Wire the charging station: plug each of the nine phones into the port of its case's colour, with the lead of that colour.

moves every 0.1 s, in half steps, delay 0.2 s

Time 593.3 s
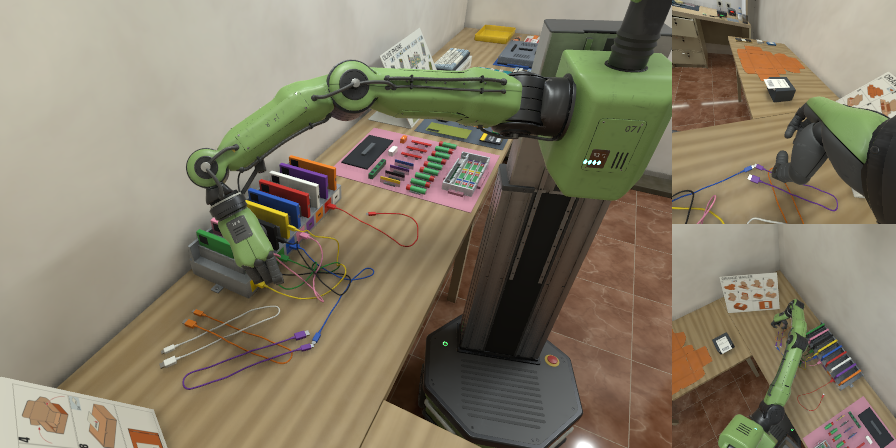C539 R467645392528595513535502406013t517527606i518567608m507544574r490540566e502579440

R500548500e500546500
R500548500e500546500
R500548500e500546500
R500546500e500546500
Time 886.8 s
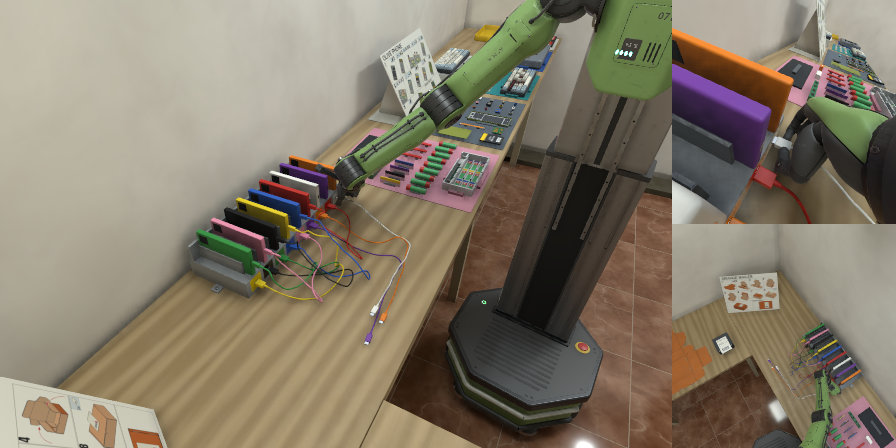C539 R498691517472595514542499591004t516534607i518560608m507545563r490543555e563615509

hold
hold
hold
Rt506524485
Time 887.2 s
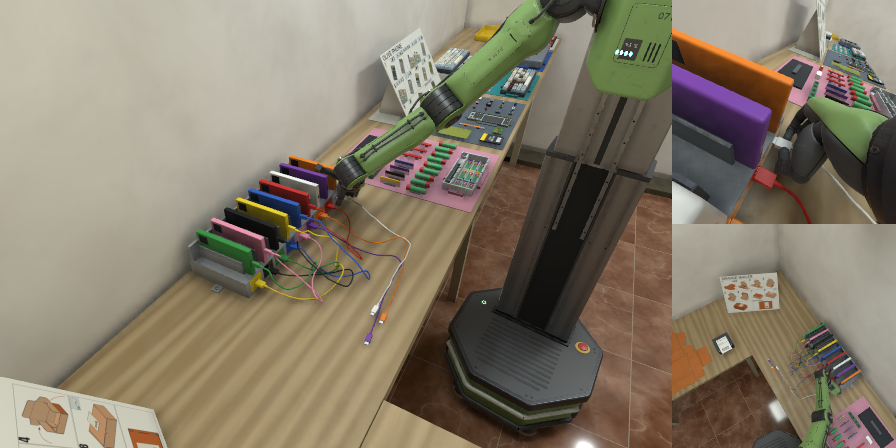C539 R498691517472595514542499591004t516534607i518560608m507545563r490543555e563615509

hold
hold
R488500507
R486500508499500503500
R484500509
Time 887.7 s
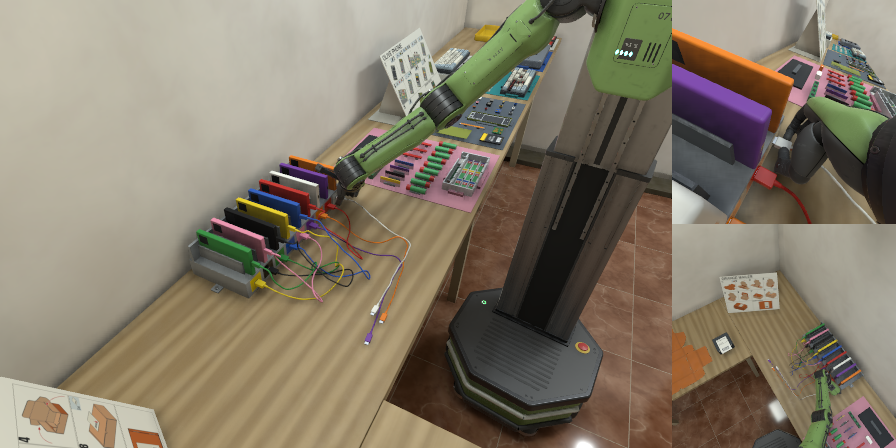C539 R498691517472595514542499591004t517533607i518559608m507545563r490543555e562615509

R482500509500500504500
R480500510497502503500
R478500511
R478498511499502503500t504524484i505477484
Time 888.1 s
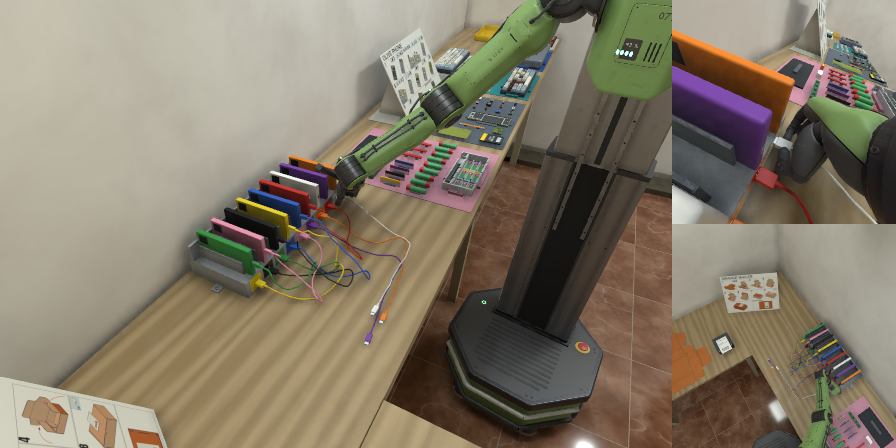C539 R497691518470595514542500591004t517534607i518559608m507545563r490543555e562615509

R477498513499500503500
R479498513
R479498513
hold
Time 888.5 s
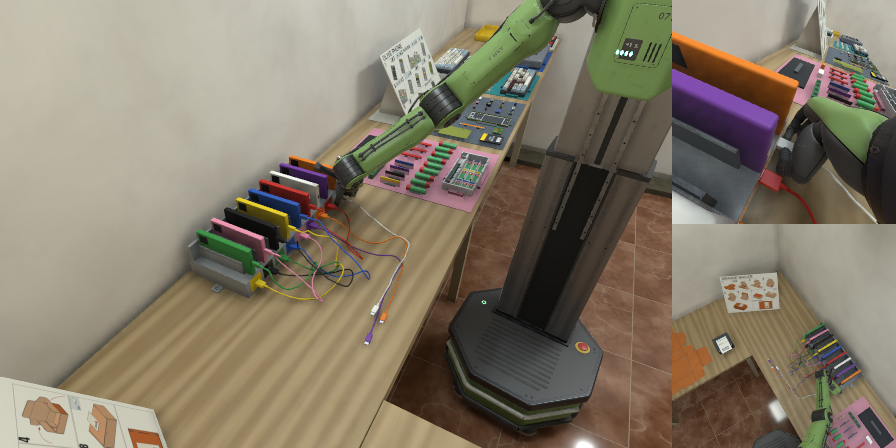C539 R496691518470594514543500591004t515534607i518560608m507545563r490543555e562614509

R479498513
hold
R479498513498498501500
hold
hold
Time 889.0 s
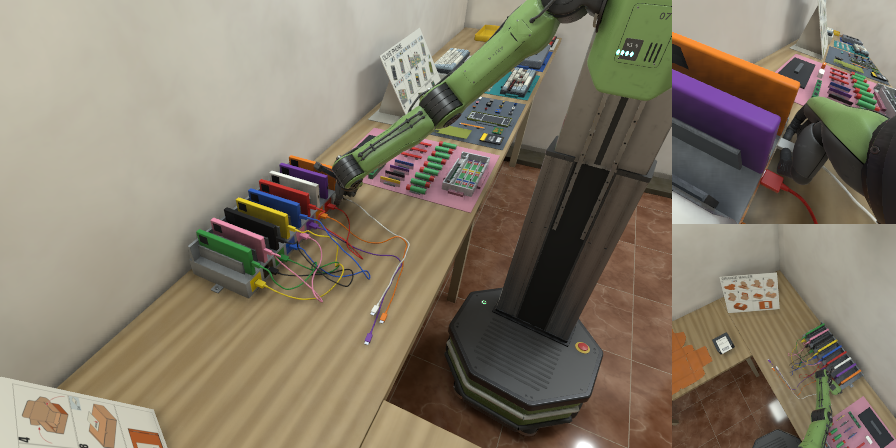C539 R496691518470594513542501591003t513534607i518560608m507545563r490543555e561614509

R491500506500500500500t506520487i504480486
R500500500t503509495i502491495
R502500499t500499500i499500500
R502498499500500500500t499498500i499502500
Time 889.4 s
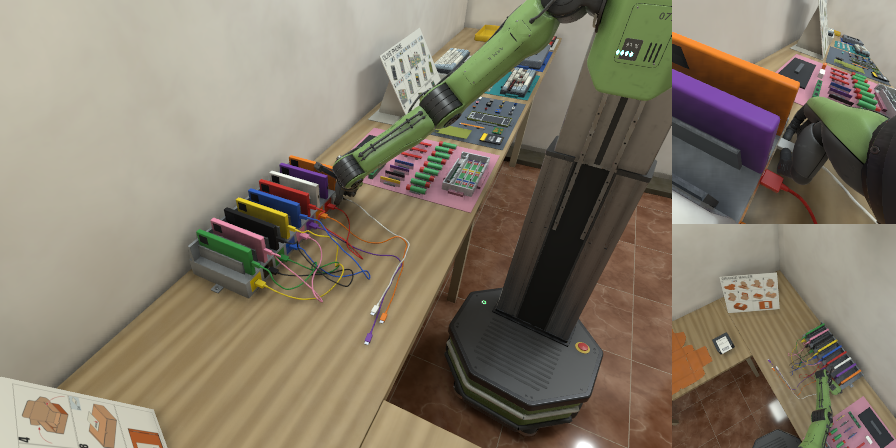C539 R496691518470594514542500591004t514533606i519560608m507545563r490543555e562614510

R504496499t499497500i499503500
R506494498502500499500t500496501i500504500
R510486494504500500500t501494500i499506499m500499504r500498504
R520474490506498500500t503494500i500504499m500499506r500499505
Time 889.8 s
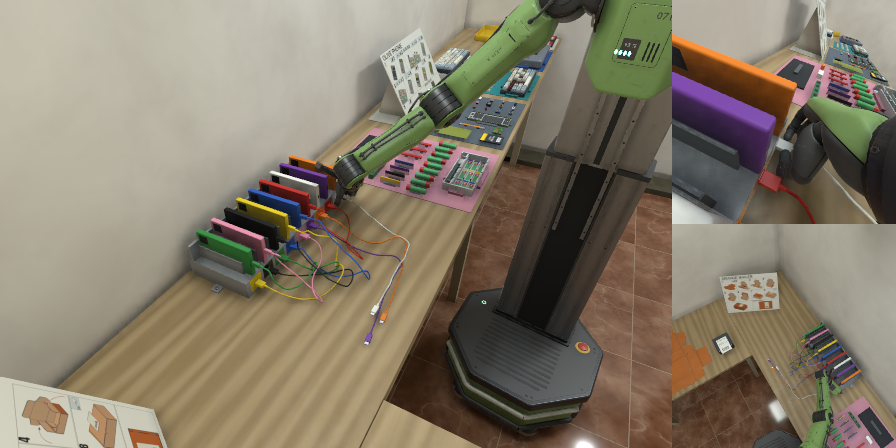C539 R497690518470594514542500591008t514530607i518563609m507545563r490543555e563615510

R530454490511492500500t503498499m500500506r500499505
R541438494513482499500m500500506r500499506
R550440501511468500500t501502500m499500505r500499505
R557452507507454501500r500499504
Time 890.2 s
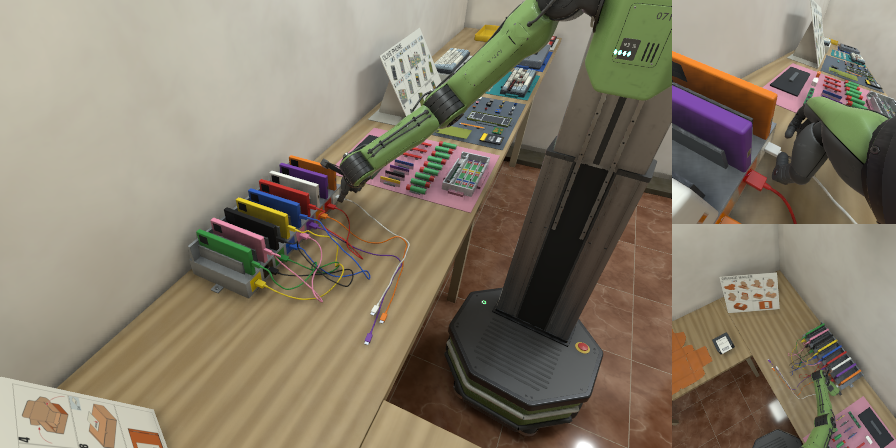C539 R502682516469593518537494593014t516526606i518567608m507544570r490541562e568617519

R558474509504450499500m500500502
R557492507500454496500
R549510504500464494500
R540518503499474492500
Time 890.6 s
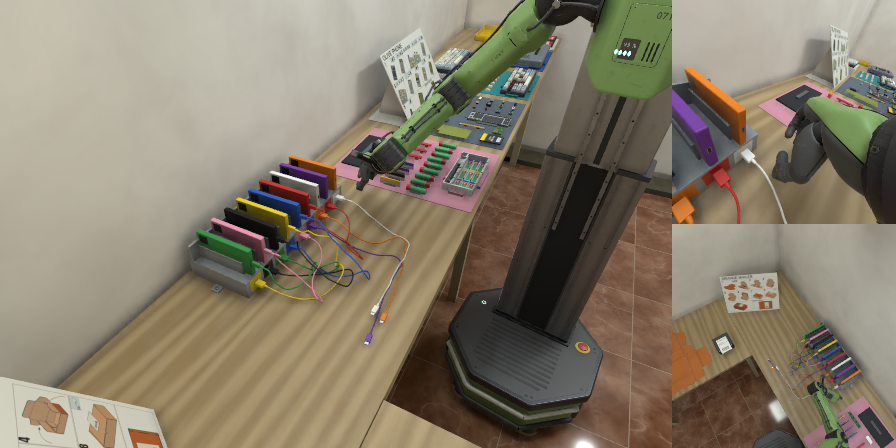C539 R515675518464593509502491600013t517527607i518567608m506544574r490540566e578617539

R524516501500486494500
hold
hold
hold
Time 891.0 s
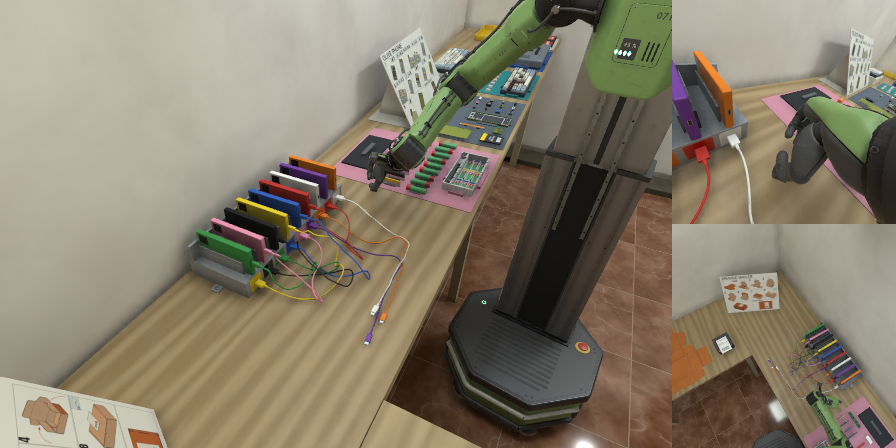C539 R519678518467594505492492599013t517527607i518567608m506544574r490540566e582616545

hold
B500500506
B500500518
B500500532
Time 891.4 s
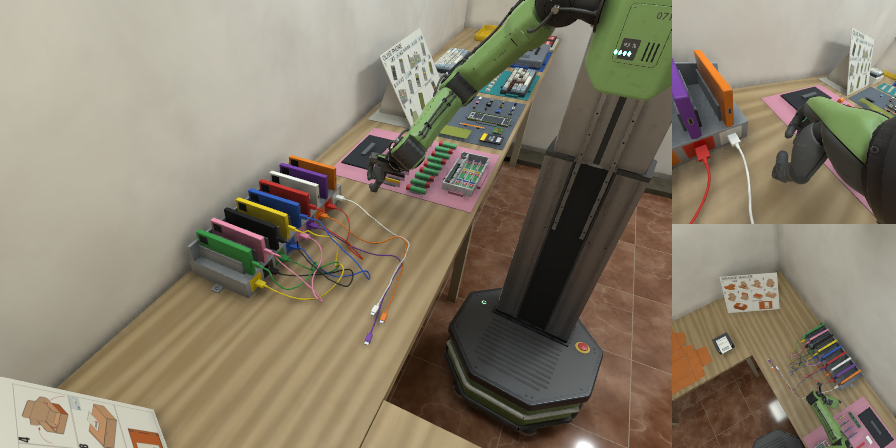C539 R519678517467594505492492599013t517527607i518567608m506544574r490540566e582616544

B500500545
R499500496 B500500555
B500500565
R501498498500500500500 B500500572
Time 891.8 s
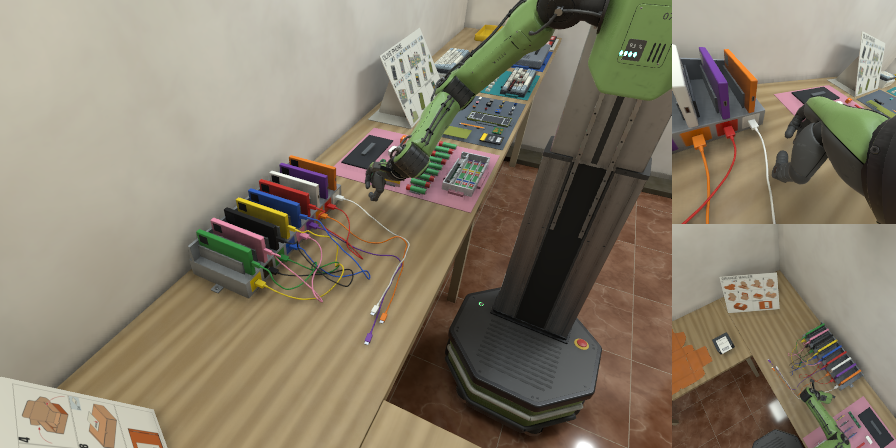C539 R517678500467594501481492598013t517527607i518567608m506544574r490540566e576616534

R502498498 B500500577
B500500579
B500500580
B500500579
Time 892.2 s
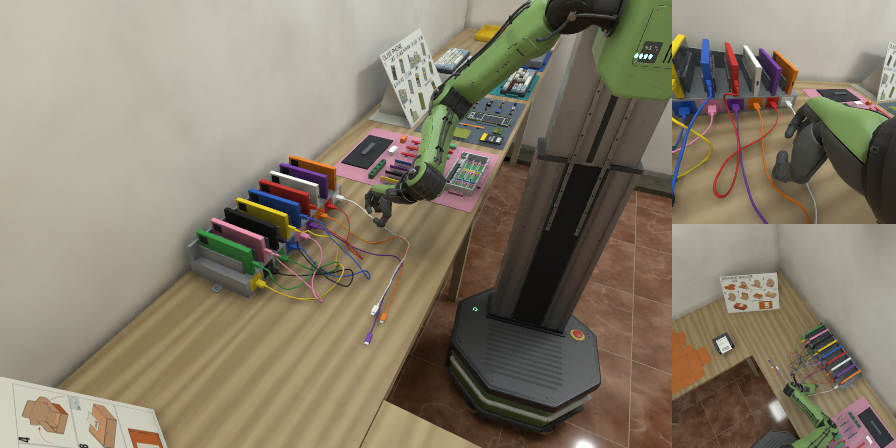C539 R519678468467594494460492591013t517527607i518567608m506544574r490540566e569616514

B500500575
B500500569
B500500560
B500500551
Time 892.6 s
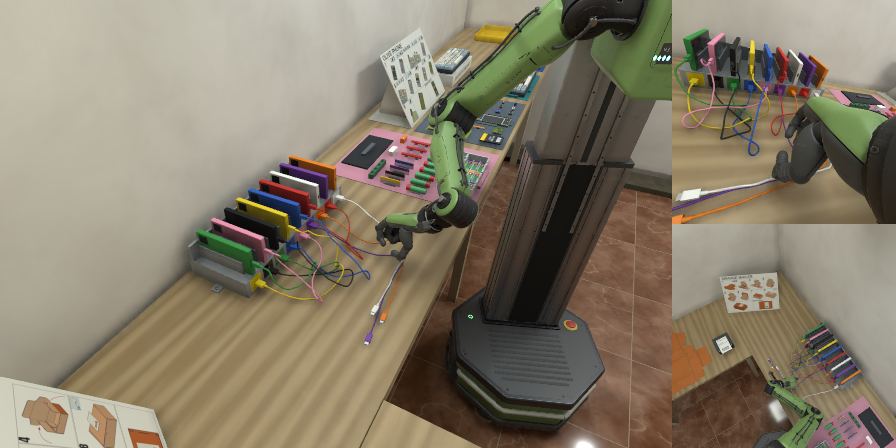C539 R528678438469594487441492581013t517527607i518567608m506544574r490540566e567616493

R500500502 B500500539
B500500526
B500500513
R499500502
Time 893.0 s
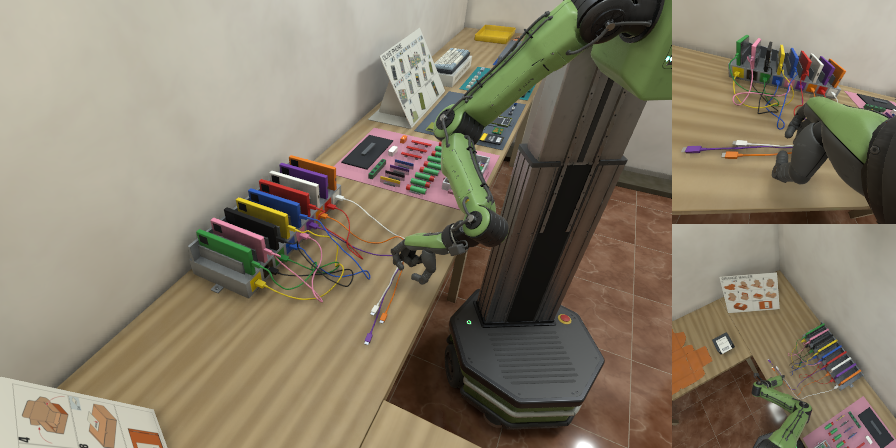C539 R535678422471594484432492573013t517527607i518567608m506544574r490540566e567616482

hold
hold
hold
R481514500497490501500
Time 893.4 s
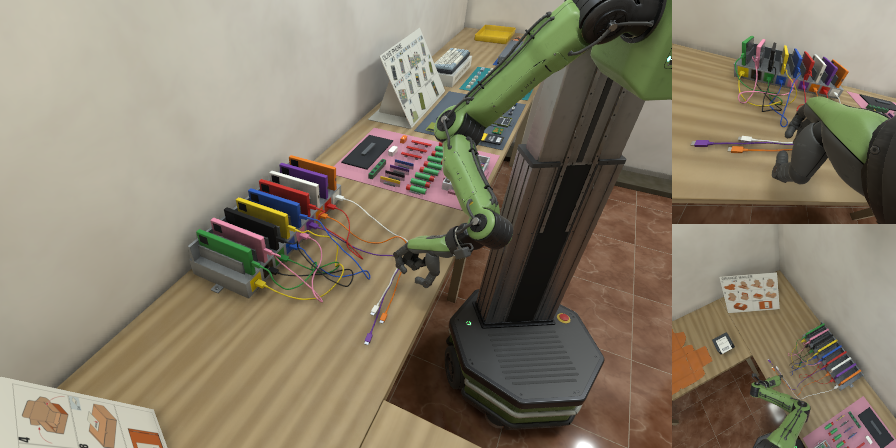C539 R535678421471594483432492572013t517527607i518567608m506544574r490540566e567616481

R461528503496480501500
R445540508494474500500
R439542506490472499500
R448538505490474499500
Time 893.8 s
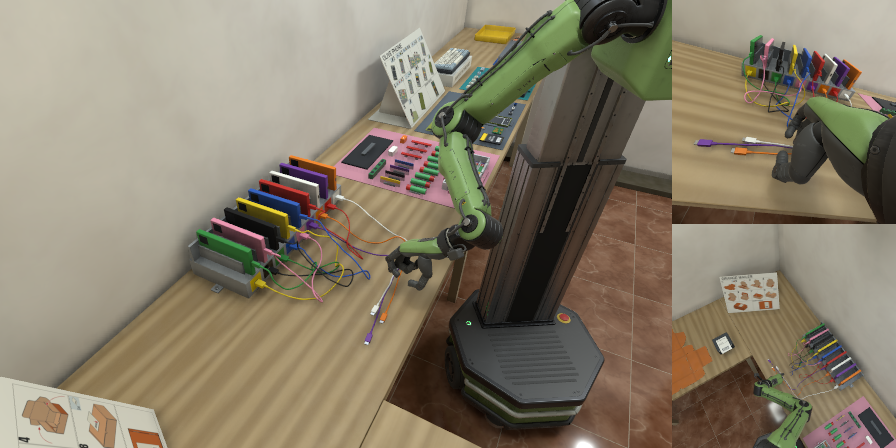C539 R527684422474594476422494563013t517527607i518567608m506544574r490540566e565614484

R461526503492478498500
R480514502
hold
R500498500500500500500
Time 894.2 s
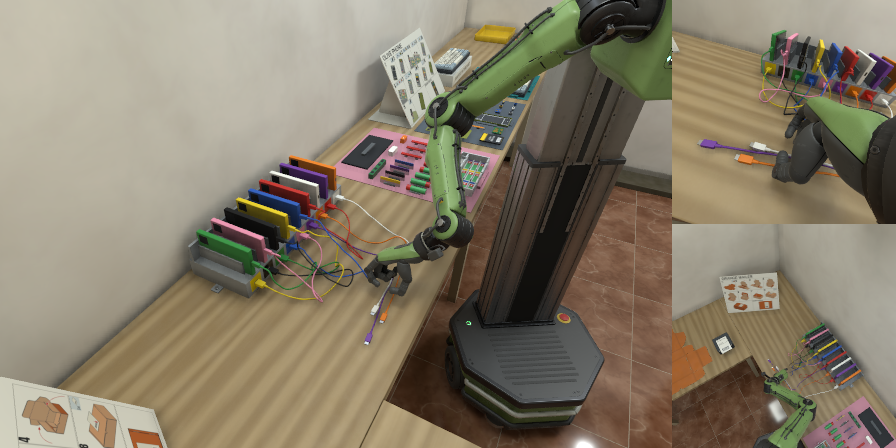C539 R520689422478593469415497553013t517527607i518567608m506544574r490540566e562610487

hold
hold
R500500500
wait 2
R494506492500498500500
R486512483499496497500
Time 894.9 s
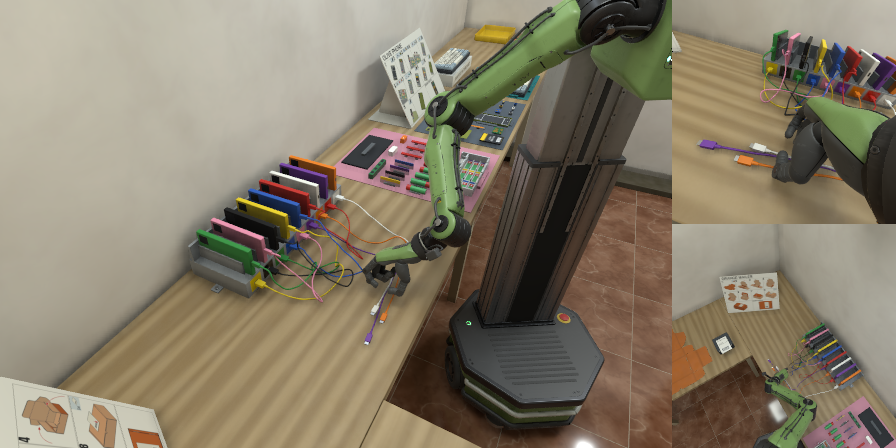C539 R520689422478593469415497553013t517527607i518567608m506544574r490540566e562610487

R482516478499494497500
R482516478499494497500
R483516480499494497500
R484516483499494497500
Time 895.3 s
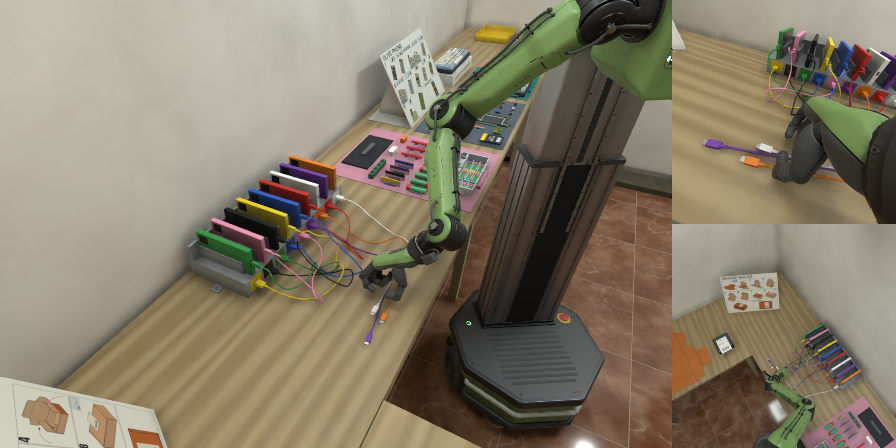C539 R518691418480593468413499550013t517527607i518567608m506544574r490540566e563612484

R490514486501496498500
R493512489
R497512495503500499500
R499508497503500499500
